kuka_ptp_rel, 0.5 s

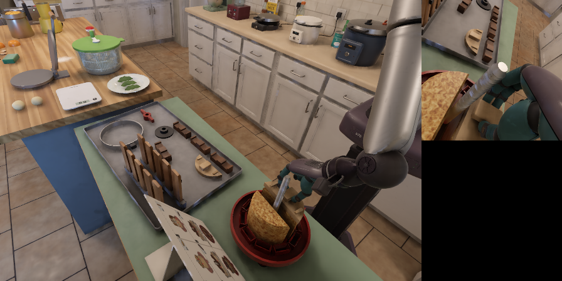R joints 11 38 30 113 117 -67 -22, 454 -27 1037, 8 -3 -100, -11 -99 2, 22, tips 14 29 124, 24 66 125, 6 66 126, -10 43 56, -22 42 51. Torso joints 830. Base. Camera 852 142 1536, -45 -60 -66, -82 58 4

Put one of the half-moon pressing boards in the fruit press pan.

GRIP(38.7)
SET_thumb({thumb_x 1.6, thumb_y -10.0, thumb_z -0.3})
SET_index({index_x -0.7, index_y 8.0, index_z 0.1})
SET_middle({middle_x 0.1, middle_y 8.4, middle_z -0.9})
SET_ring({ring_x 0.4, ring_y -0.9, ring_z 5.0})
SET_little({little_x -0.7, little_y -1.1, little_z 3.2})
